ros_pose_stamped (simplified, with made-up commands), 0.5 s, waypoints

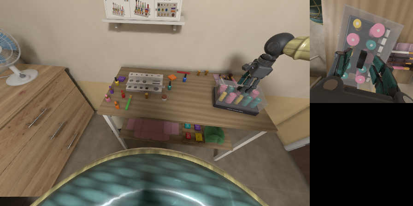R 697 -412 146, 0 0 -100, 99 -11 0, 60. Camera 126 12 582, 63 11 -77, 18 -98 0
pose: {position: {x: 0.6970, y: -0.4116, z: 0.1456}, orientation: {x: 0.746, y: 0.666, z: 0.001, w: 0.001}}
gripper: {position: 0.0602}

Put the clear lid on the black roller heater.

pose: {position: {x: 0.6345, y: -0.4146, z: 0.2139}, orientation: {x: 0.746, y: 0.666, z: 0.001, w: 0.001}}
